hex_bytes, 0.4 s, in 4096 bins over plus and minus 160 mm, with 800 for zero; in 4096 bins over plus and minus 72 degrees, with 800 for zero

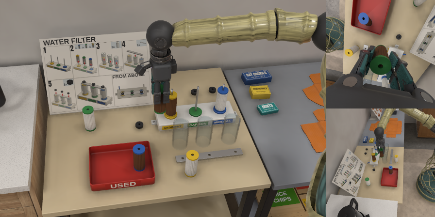R 11 879 976, 1 100 0, -17 0 99, 39. Camera 1132, 2 70 72, 100 -2 0

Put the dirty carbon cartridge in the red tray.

BCC568928800800800BF4
